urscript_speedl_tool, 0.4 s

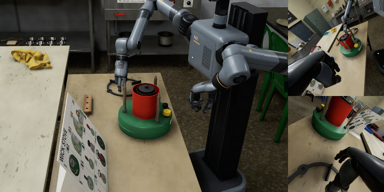R -80 917 1682, 4 99 13, -13 13 -98, 80, tips 17 -2 124, 28 94 125, 6 95 125, -13 40 67. L 233 661 1055, -2 100 0, 80 1 -60, 10, tips 16 -34 124, 25 -60 125, 6 -59 125, -13 -40 66. Camera 976, 2 51 86, 100 -4 0

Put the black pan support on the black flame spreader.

speedl(in_tool([0.000, 0.000, 0.001, 0.00, 0.00, 0.00]), a=5) # right
rq_move(66) # right
set_thumb([-0.001, -0.024, -0.004]) # right
set_index([0.003, 0.027, -0.002]) # right
set_middle([0.000, -0.114, -0.084]) # right
set_ring([0.000, 0.000, 0.000]) # right
speedl(in_tool([0.000, 0.000, 0.000, 0.00, 0.00, 0.00]), a=5) # left
rq_move(229) # left
set_thumb([0.000, 0.000, 0.000]) # left
set_index([0.000, 0.000, 0.000]) # left
set_middle([0.000, 0.000, 0.000]) # left
set_ring([0.000, 0.000, 0.000]) # left
